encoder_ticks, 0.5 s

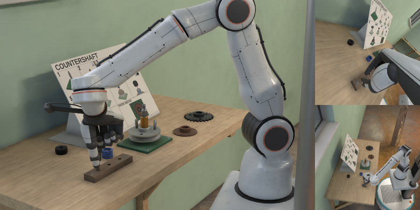R joints -31 12 110 -67 89 96, 533 113 60, 2 -6 -100, 27 -96 6, 5, tips 21 47 176, 22 85 178, 9 62 106, -14 57 94, -31 56 85. Torso joints 392. Base. Camera -124 1343 652, 34 -89 -30, -94 -35 -2
1693,2186,3302,1291,3059,3145,5,21,47,176,22,85,178,9,62,106,-14,57,94,-31,56,85,392,0,0,2048

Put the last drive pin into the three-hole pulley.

1693,2189,3305,1293,3052,3152,0,21,55,176,23,77,178,9,62,105,-14,57,94,-30,56,85,392,0,0,2048
